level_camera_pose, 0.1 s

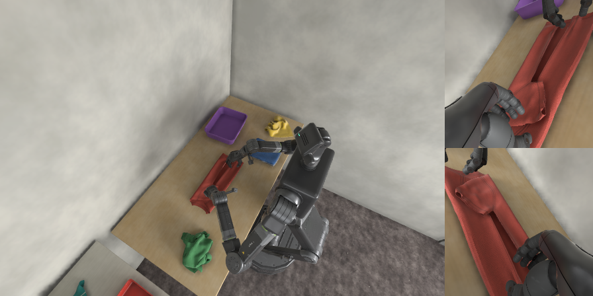R 80 1303 832, 0 100 0, -100 0 -1, 30, tips 15 24 124, 21 69 125, 4 70 125, -12 70 122, -28 72 109. L -46 1301 605, 0 100 -1, 44 -1 -90, 30, tips 15 -24 125, 21 -69 125, 4 -70 125, -12 -69 121, -27 -72 110. Base. Camera 1383, 0 80 60, 100 0 0
R520826458500600500400500499030t500500500i500500500m500500500r500500500l500500500 L488825401500600499544499410030t500500500i500500500m500500500r500500500l500500500 B500500500

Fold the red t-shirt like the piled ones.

R519824453500600500401500489031i500501499 L483824400500600499533499406031m500499500
